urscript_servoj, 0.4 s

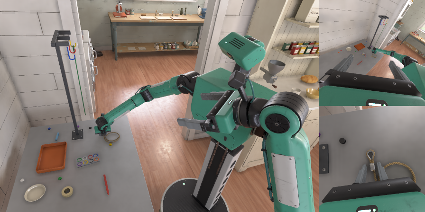R joints 1 54 -14 70 -148 75 111, 396 -722 795, -16 -41 -90, -94 35 0, 32. L joints 84 29 -24 105 -72 89 10, 490 90 1585, 10 -89 -45, -97 -19 17, 110. Torso joints 810. Base. Camera 861 329 1898, -57 -57 -59, -75 66 8
servoj([0.0137, 0.9437, -0.2530, 1.2301, -2.5878, 1.3177, 1.9288]) # right
rq_move(181) # right
servoj([1.4595, 0.5120, -0.4120, 1.8269, -1.2542, 1.5471, 0.1689]) # left
rq_move(0) # left
set_torso([0.810])
set_base([0.000, 0.000, 0.0000])

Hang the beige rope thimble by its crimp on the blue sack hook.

servoj([0.0107, 0.9320, -0.2325, 1.2295, -2.6001, 1.3262, 1.9157]) # right
rq_move(255) # right
set_base([0.000, 0.000, -0.0001])
